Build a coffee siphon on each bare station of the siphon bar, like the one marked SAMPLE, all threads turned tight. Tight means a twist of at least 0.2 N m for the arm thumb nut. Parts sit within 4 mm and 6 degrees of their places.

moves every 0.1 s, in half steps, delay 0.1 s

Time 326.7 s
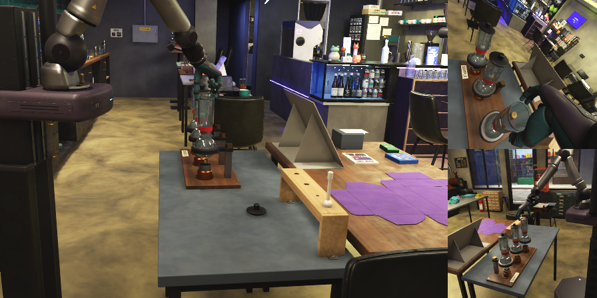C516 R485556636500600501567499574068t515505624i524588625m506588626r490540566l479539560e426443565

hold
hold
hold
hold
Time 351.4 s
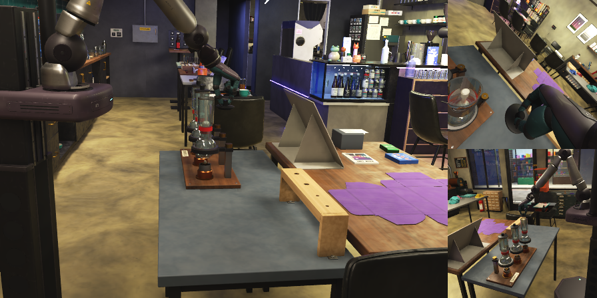C516 R500556614500600501590500544005t516532624i516559625m507545563r490543556l478542551e421441572

R432430601500488500500
R432440599500490500500
R440462587500492500500
R454492565
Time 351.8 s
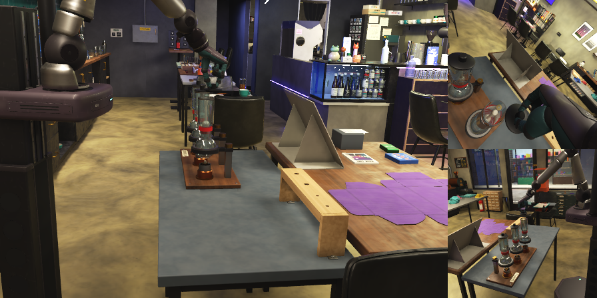C516 R489546631500600501587500550005t516532624i516559625m507545563r490543556l478542551e409438579

R472510540
R485514520
R492508508502500501500
hold
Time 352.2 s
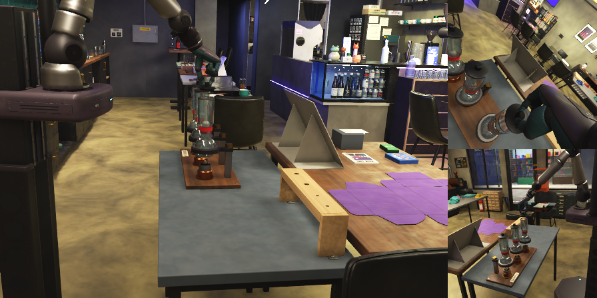C516 R486548636500600501586500550005t516532624i516559625m507545563r490543556l478542551e407438583

hold
hold
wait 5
R498500495
hold
